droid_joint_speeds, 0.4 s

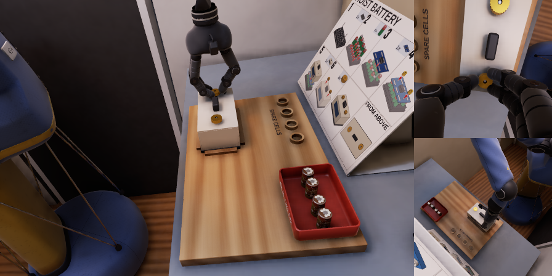R joints -28 128 24 124 -63 21 -9, 597 -437 121, 0 -1 -100, -91 41 0, 13, tips 0 -18 175, 15 16 177, -15 18 178. Torso joints 539. Base. Camera 287 -1038 515, 30 71 -64, 86 -50 -15

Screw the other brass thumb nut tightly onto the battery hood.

[-0.01, -0.03, 0.02, 0.00, -0.03, 0.00, 1.71, 1.00, 0.000, 0.000, 0.000, 0.000, 0.000, 0.000, 0.000, 0.000, 0.000, 0.000, 0.000, 0.000, 0.000]
